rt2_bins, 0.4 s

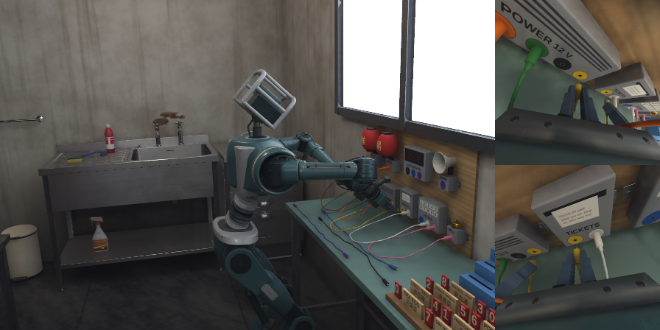R 600 -83 79, 77 7 -63, 0 -99 -11, 12. L 603 24 77, 76 -35 -55, 0 -85 53, 12. Base. Camera -369 -1802 717, 19 96 -22, 98 -20 -4

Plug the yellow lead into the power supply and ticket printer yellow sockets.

0 139 128 128 128 128 128 255 140 128 129 128 126 128 254 128 128 128
